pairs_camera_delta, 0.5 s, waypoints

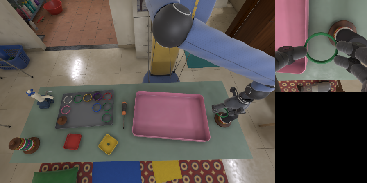R 517 122 764, 5 48 88, 100 3 -7, 52, tips 0 -38 164, 15 37 166, -15 37 165. Base. Camera 914, -4 -48 -88

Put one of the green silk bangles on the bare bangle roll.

position x=+86 y=+9 z=+2 rotation rx=-0.4 ry=-0.1 rz=-0.6 grip=-15 thumb thumb_x=+0 thumb_y=+5 thumb_z=-2 index index_x=+0 index_y=-5 index_z=-1 middle middle_x=+0 middle_y=-4 middle_z=-1 | base forward=+0 left=+0 turn_left=+0.0
